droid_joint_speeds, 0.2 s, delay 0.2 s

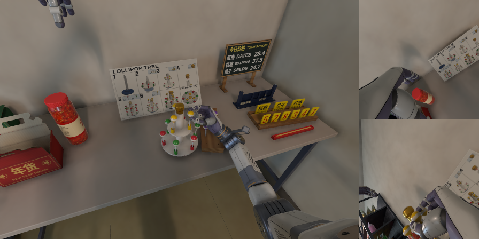R joints 20 17 4 64 142 -68 -30, 602 -234 195, 3 94 34, 88 -19 44, 13, tips 15 27 124, 15 64 126, 7 45 63, -10 43 56, -22 42 51. L joints 117 18 -74 67 76 -98 47, 623 80 547, 0 0 -100, -100 0 0, 96, tips 15 12 123, 21 -106 124, 4 -106 125, -13 -107 122, -28 -104 102. Torso joints 694. Base. Head -18 42. Camera 129 -26 631, 70 -23 -67, -31 -95 0

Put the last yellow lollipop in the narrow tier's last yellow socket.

[0.01, 0.07, 0.11, -0.09, -0.02, -0.14, 0.06, 0.74, -0.001, -0.023, 0.000, 0.000, 0.033, -0.005, 0.000, -0.008, 0.012, 0.001, -0.009, 0.018, 0.000, -0.008, 0.008, 0.01, 0.00, 0.00, 0.00, 0.00, 0.00, 0.00, 0.00, 0.000, 0.000, 0.000, 0.000, 0.000, 0.000, 0.000, 0.000, 0.000, 0.000, 0.000, 0.000, 0.000, 0.000, 0.000, -0.002, 0.000, 0.000, 0.00, 0.00, 0.00]
